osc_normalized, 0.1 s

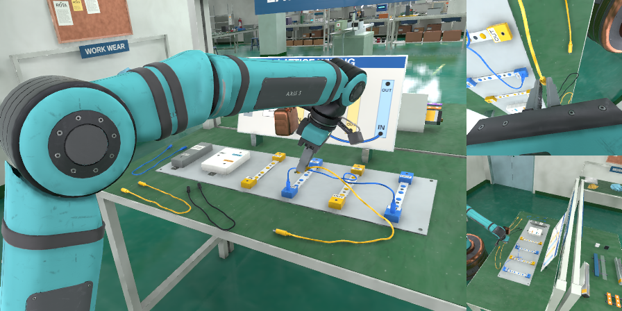R 728 -260 145, 5 37 -93, -99 16 1, 10. Camera -28 -393 503, 85 36 -39, 35 -93 -9

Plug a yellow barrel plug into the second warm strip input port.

[0.134, -0.053, -0.003, -0.111, 0.021, 0.001, 0.99]
